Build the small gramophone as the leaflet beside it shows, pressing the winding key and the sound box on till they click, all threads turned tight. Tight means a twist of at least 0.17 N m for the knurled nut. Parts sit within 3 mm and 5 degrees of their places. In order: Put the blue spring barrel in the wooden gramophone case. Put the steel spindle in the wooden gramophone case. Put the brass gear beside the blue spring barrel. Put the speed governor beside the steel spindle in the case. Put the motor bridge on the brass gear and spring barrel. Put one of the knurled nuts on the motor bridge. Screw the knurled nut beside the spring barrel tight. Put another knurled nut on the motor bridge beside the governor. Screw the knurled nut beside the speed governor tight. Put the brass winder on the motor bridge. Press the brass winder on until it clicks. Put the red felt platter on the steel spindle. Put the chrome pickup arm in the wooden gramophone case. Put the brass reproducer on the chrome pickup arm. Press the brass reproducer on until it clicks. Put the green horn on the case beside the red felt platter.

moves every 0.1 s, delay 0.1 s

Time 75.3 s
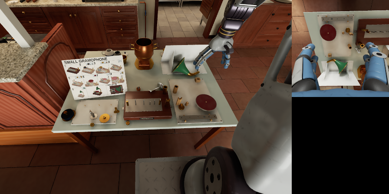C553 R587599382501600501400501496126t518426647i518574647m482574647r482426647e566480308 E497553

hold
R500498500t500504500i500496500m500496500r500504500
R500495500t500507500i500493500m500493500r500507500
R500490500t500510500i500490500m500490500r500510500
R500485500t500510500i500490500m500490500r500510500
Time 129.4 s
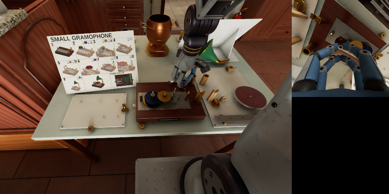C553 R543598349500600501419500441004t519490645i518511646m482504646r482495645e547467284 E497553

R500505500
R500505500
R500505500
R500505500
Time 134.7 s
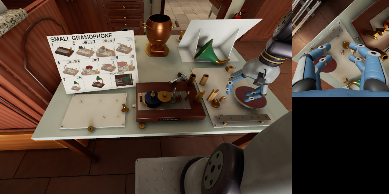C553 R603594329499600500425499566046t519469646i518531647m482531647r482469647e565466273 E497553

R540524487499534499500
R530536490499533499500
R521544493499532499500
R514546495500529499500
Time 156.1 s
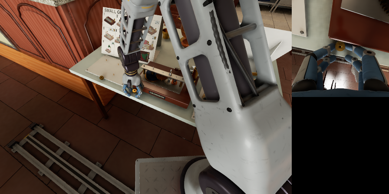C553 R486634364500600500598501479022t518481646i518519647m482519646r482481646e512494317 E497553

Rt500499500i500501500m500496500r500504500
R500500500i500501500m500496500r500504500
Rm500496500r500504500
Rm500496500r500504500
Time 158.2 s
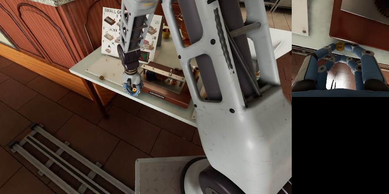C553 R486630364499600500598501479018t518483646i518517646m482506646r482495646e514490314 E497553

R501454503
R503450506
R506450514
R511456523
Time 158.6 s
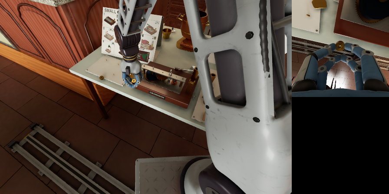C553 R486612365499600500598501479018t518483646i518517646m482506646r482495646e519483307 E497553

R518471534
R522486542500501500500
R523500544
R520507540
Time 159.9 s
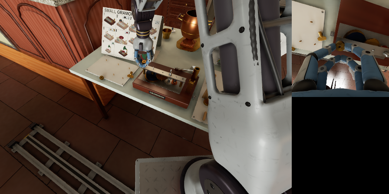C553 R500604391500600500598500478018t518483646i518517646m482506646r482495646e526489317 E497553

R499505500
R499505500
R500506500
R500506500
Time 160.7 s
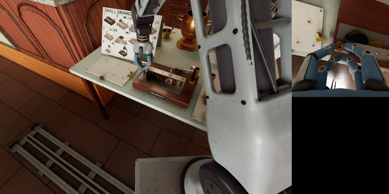C553 R500608391500600500598501478018t518483646i518517646m482506646r482495646e525490319 E497553

R500500500
hold
hold
hold
hold
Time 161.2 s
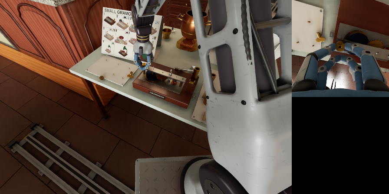C553 R500608391500600500598500478021t518482646i518519647m482507646r482494646e526490319 E497553

hold
Rt500511496i500484494m500485493r500515492
Rt500504499i500494499m500495498r500505498
Rt500499500i500501500m500501500r500499500
hold
Rt500499500
Ri500501500m500501500r500500499
Rt500498500i500502500m500502500r500498500
Rt500497500i500502500
hold
Rt500499500i500500499m500505500r500495500
R500500501t500501500i500499500m500508500r500492500
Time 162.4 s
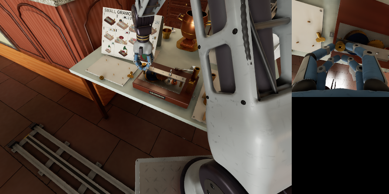C553 R500608391500600500598500478027t518478646i518521647m482510646r482492646e526490319 E497553

R502500506499500499500t500502500i500498500m500508500r500491500
R502500510t500502500
R496500510t500502500
R490499506
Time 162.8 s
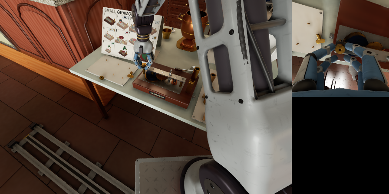C553 R500608394500600499598499478023t518480646i518519646m482518646r482483646e525493321 E497553

R489500489
R493500475i500498500r500499500
R506500475i500493499
R519500489i500490498
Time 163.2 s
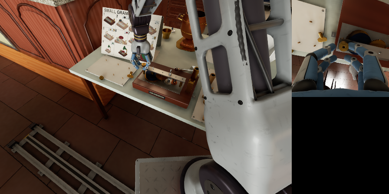C553 R497608389501600500598499478027t518481646i518524648m482518646r482482646e524489317 E497553

R520500510i500496499
R509500525
R495501525t502507498i500501500
R482501511t502509498
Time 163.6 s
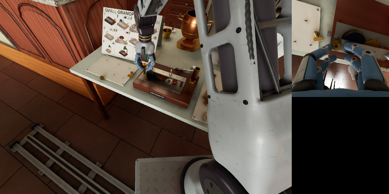C553 R503608394500600499598500478025t518476648i518518646m482518646r482482646e526492321 E497553

R480500490
R490500475t500500501
R505500475i500494499
R519500489i500491498
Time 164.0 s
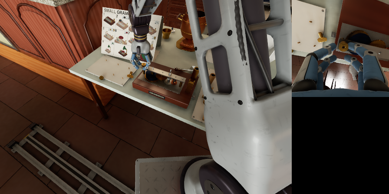C553 R497608390501600499598499478027t519483646i518526648m482518646r482481646e524491319 E497553

R520500510i500496499
R510500525t500501499
R495501526i500501500
R482500511t501509497i500501500
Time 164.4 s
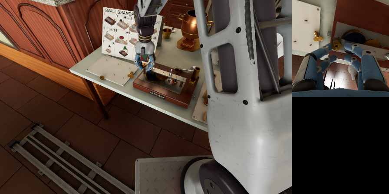C553 R503608394500600499598500478026t518476648i518518646m482518646r482481646e526492321 E497553

R480500489
R491500475t500501500
R505500475t500499500i500493499
R518500489i500491498
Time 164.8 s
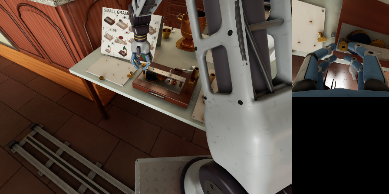C553 R497608389501600500598499478025t519483646i518524647m482518646r482481646e524489317 E497553

R520500510t500499500i500496499
R510500525i500499500
R495501526t501506499
R482501511t501509498
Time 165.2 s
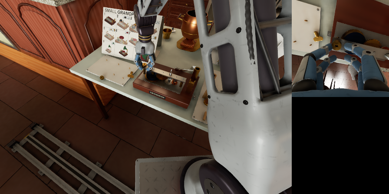C553 R503608394500600499598500478026t518476647i518518646m482518646r482481646e526492321 E497553

R480500490
R491500475t500501500
R506500475t500499500
R518500489i500491498
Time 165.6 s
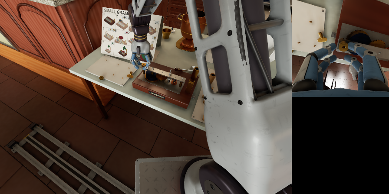C553 R497608390501600499598499478027t519483646i518526648m482518646r482481646e524491319 E497553

R520500510i500497499
R510500525
R495501526t501507499
R482501511t501510498i500501500
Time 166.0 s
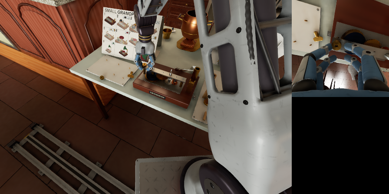C553 R503608394500600499598500478026t518476647i518518646m482518646r482481646e526492321 E497553

R480500490t500504499
R488500475t499500500
R493500477t500498500i500494499
Ri500490498
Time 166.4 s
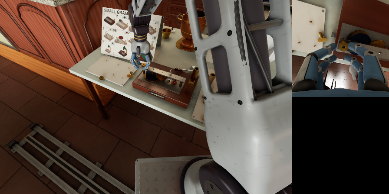C553 R496608389501600499598499478027t518483646i518525648m482518646r482481646e523490318 E497553

Ri500492498
Ri500493498
R502500500
R512500498
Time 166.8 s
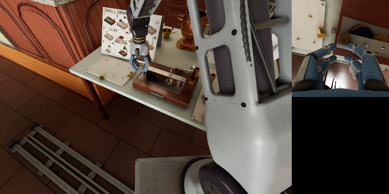C553 R496608388500600499598499478022t519481646i518519647m482518646r482481646e524490318 E497553

R522499498i500495499
R520499511i500499500
R510500525i500503501
R495501525t501508499
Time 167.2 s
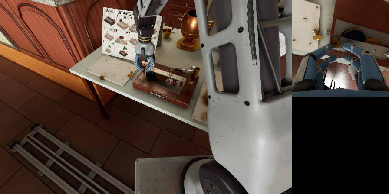C553 R502608390500600499598500479025t518473648i518515646m482518646r482481646e527489318 E497553

R482501511t501510498i500503501
R480500490t500504499
R490500475t499500500
R505501474t500499500
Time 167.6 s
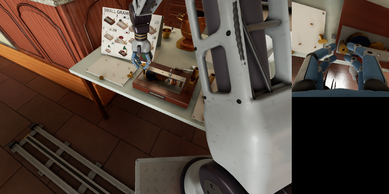C553 R497608390501600500598499478027t519483646i518525648m482518646r482481646e524491319 E497553

R518501489i500491498
R520500510t500499500i500496499
R510500525i500499499
R495501526t501506499i500501500
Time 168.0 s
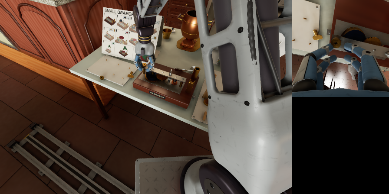C553 R502608390500600499598500479028t517474648i518518646m482518646r482481646e527489318 E497553

R482500511t501509498
R480500489
R491500475t500501500
R505500475t500499500i500493498
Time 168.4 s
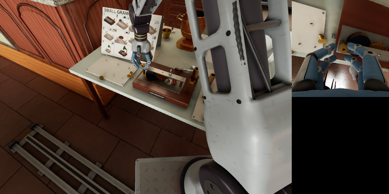C553 R497608390501600499598499478027t518483646i518526648m482518646r482481646e524491319 E497553

R518500489i500491498
R520500510i500496499
R510500525i500499500
R495501526t501506499
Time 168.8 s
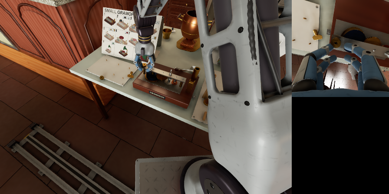C553 R503608392500600500598500479028t518474648i518518646m482518646r482481646e527491320 E497553

R483501511t501509498i500501500
R480500490
R490500475t500501500
R505500475t500499500i500494499
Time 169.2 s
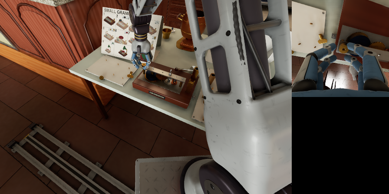C553 R497608390501600499598499478027t519483646i518526648m482518646r482481646e524491319 E497553

R519500489i500491498
R520500510i500496499
R510500525i500499500
R495501526t501507499
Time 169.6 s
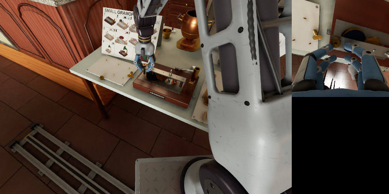C553 R502608390500600499598500479028t517474648i518518646m482518646r482481646e527489318 E497553

R482500511t501510498
R480499490t500504499
R490500475t500501500
R505500475t500499500
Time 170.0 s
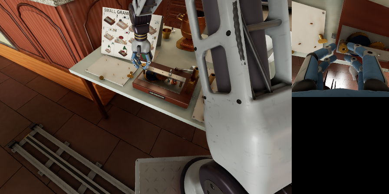C553 R497608390501600499598499478027t518483646i518526648m482518646r482481646e524491319 E497553

R519500489i500491498
R520500511t500499500i500496499
R510500525i500499500
R495501526
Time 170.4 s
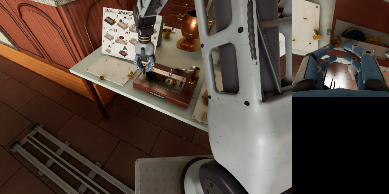C553 R503608392500600500598500479027t518474648i518518646m482518646r482481646e527490320 E497553

R482501511t501509498i500501500
R480500490
R489500475t500501500
R493500477t500499500i500493498
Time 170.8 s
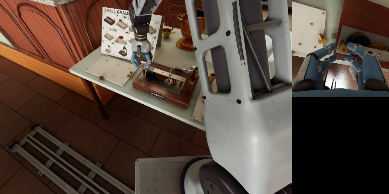C553 R497608390501600499598499478027t518483646i518526648m482518646r482481646e524491319 E497553

Ri500490498
Ri500492498
R500500500
R502500500i500494498
R512500497i500494498
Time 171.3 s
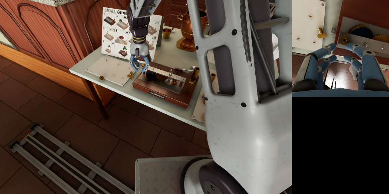C553 R496608388501600499598499478023t518482646i518520647m482518646r482481646e523490318 E497553

R521500498i500494499
R520500512i500499500
R510500525i500503501
R495501525i500504501
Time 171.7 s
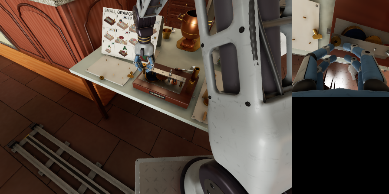C553 R502608389500600499598500478023t517476648i518514645m482518646r482481646e527489318 E497553

R482501511t501510498
R480500490t500504499
R490500475t500501500
R505500474t500499500
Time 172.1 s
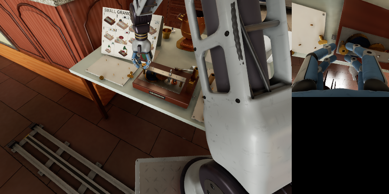C553 R497608392501600500598499478027t518483646i518526648m482518646r482481646e524491319 E497553

R519500489i500491498
R520500510i500496499
R510501525i500499500
R495501525
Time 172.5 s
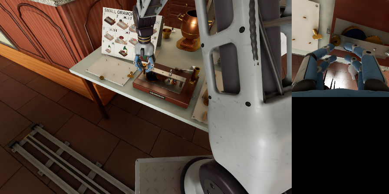C553 R502608390500600500598500479028t517474648i518518646m482518646r482481646e527491320 E497553

R482501511t501509498
R480500490
R491500475t500501500
R505500475t500499500
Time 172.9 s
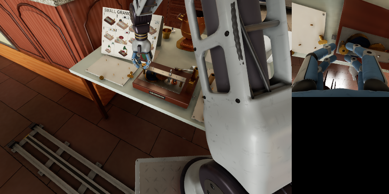C553 R498608394501600500598499478026t519483646i518524648m482518646r482481646e524492320 E497553

R518500489i500491498
R520500510i500496499
R510500525i500499500
R495501526t501507499
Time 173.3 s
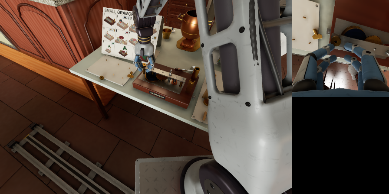C553 R502608390500600499598500479028t517474648i518518646m482518646r482481646e527491320 E497553

R482501511t501509498i500501500
R480500490
R491500475t500501500
R505500475t500499500
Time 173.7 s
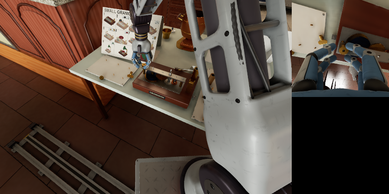C553 R497608392501600500598499478027t519483646i518526648m482518646r482481646e524491319 E497553

R518500489i500491498
R520500510t500499500i500496499
R510500525i500499500
R495501525
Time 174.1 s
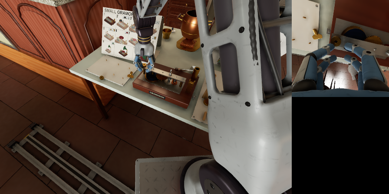C553 R502608389500600499598500479026t518476648i518518646m482518646r482481646e527489318 E497553

R483500511t501509498
R480499490t500504499
R490500475t500501500
R505500475t500499500
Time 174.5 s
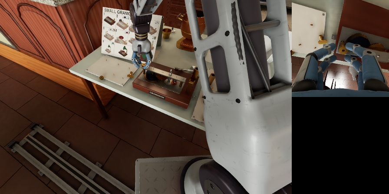C553 R497608392501600500598499478028t519483646i518526648m482518646r482481646e524491319 E497553

R519500489i500491498
R520500510i500496499
R510500525i500499500
R495501526t501507499
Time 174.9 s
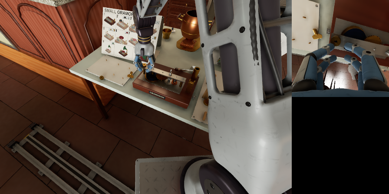C553 R502608390500600499598500479028t518474648i518518646m482518646r482481646e527491320 E497553

R482501511t501510498
R480500490t500504499
R489500475t499500500
R493500477t500499500
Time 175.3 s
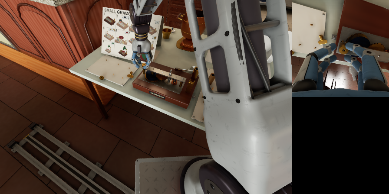C553 R497608392501600500598499478027t519483646i518526649m482518646r482481646e524491319 E497553

Ri500491497
Rt500499500i500492497
R500500500
R502500500i500494498
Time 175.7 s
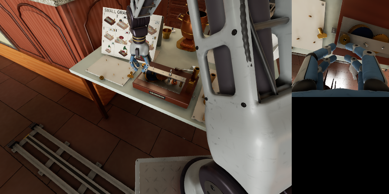C553 R496608388501600499598499478022t518482646i518520646m482518646r482481646e523490318 E497553

R512500498
R522500498i500495499
R520500511i500499500
R510500525i500502501
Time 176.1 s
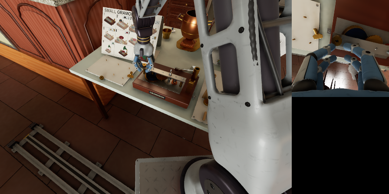C553 R502608389500600499598500478024t517475648i518515645m482518646r482481646e527489318 E497553

R495501525t502507498i500503501
R482500512t502511498i500503501
R480500490t501504499
R490500475t500500501
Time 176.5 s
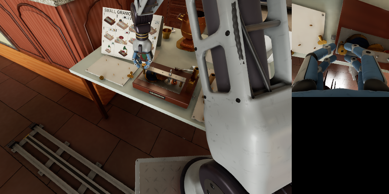C553 R498608394501600500598500478023t519483646i518522647m482518646r482481646e524492320 E497553

R505501472t500498500
R518501488i500492498
R520500510
R510500525i500499500
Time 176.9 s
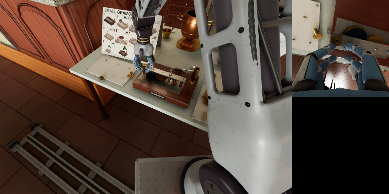C553 R502608388500600499598499479026t517476647i518518646m482518646r482481646e527489318 E497553

R495500527t501506499
R483501513t501509498
R480500490
R490500475t500501500
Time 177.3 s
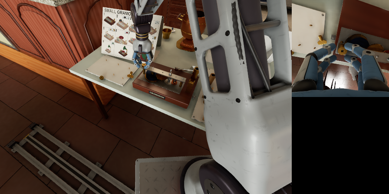C553 R498608394501600500598499478025t518483646i518524648m482518646r482481646e524492321 E497553

R505500474t500499501
R518500488t500496500i500494498m500503500r500497500
R520500510t500494500i500501499m500505500r500495500
R511500525i500504500
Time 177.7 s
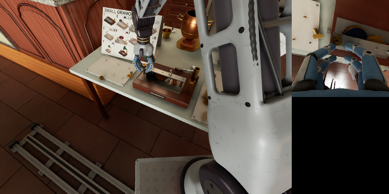C553 R502608387500600499598499478026t518478647i518519646m482519646r482480646e526489317 E497553

R501501525
R493500511
R491499500
R496500494
